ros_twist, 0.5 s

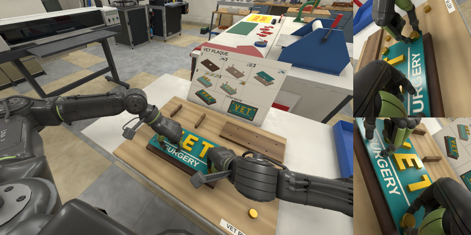R 339 14 71, 1 1 -100, 86 51 1, 7, tips 9 31 124, 17 61 125, 7 45 63, -10 43 56, -22 42 50. L 364 174 72, 1 0 -100, -19 98 0, 19, tips 15 -23 125, 15 -71 126, 6 -43 74, -10 -40 66, -21 -39 59. Base. Camera 94 33 530, 65 29 -70, 40 -92 0

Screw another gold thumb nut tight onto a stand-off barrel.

right_twist: {linear: {x: 0.000, y: 0.000, z: 0.001}, angular: {x: 0.00, y: 0.00, z: -0.28}}
right_gripper: {position: 0.000}
right_thumb: {thumb_x: 0.002, thumb_y: 0.001, thumb_z: -0.001}
right_index: {index_x: 0.001, index_y: 0.003, index_z: 0.002}
right_middle: {middle_x: 0.000, middle_y: 0.000, middle_z: 0.000}
right_ring: {ring_x: 0.000, ring_y: 0.000, ring_z: 0.000}
right_little: {little_x: 0.000, little_y: 0.000, little_z: 0.000}
left_twist: {linear: {x: 0.000, y: -0.001, z: 0.000}, angular: {x: 0.00, y: 0.00, z: 0.00}}
left_gripper: {position: 0.017}
left_thumb: {thumb_x: 0.000, thumb_y: 0.000, thumb_z: 0.000}
left_index: {index_x: 0.000, index_y: 0.000, index_z: 0.000}
left_middle: {middle_x: 0.000, middle_y: 0.000, middle_z: 0.000}
left_ring: {ring_x: 0.000, ring_y: 0.000, ring_z: 0.000}
left_little: {little_x: 0.000, little_y: 0.000, little_z: 0.000}
cmd_vel: {linear: {x: 0.000, y: 0.000}, angular: {z: 0.000}}
